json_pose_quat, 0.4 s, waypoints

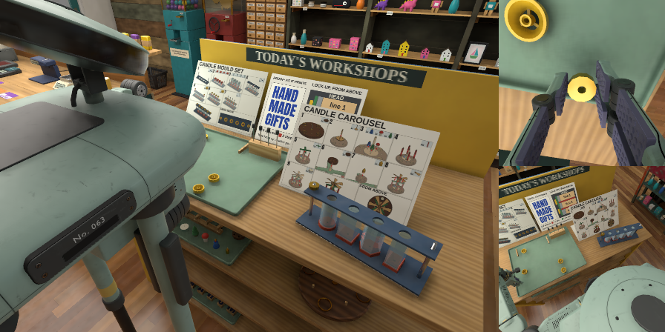R 569 413 55, 0 1 -100, -99 -14 0, 29. Base. Camera -120 -442 652, 72 40 -56, 48 -88 -2
{"arm": {"position": [0.569, 0.413, 0.055], "rotation": [0.002, -0.756, 0.654, 0.002], "gripper": 0.029}, "base": [0.000, 0.000, 0.000]}

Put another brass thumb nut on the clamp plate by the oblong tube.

{"arm": {"position": [0.555, 0.280, 0.101], "rotation": [0.001, -0.830, 0.558, 0.003], "gripper": 0.018}}
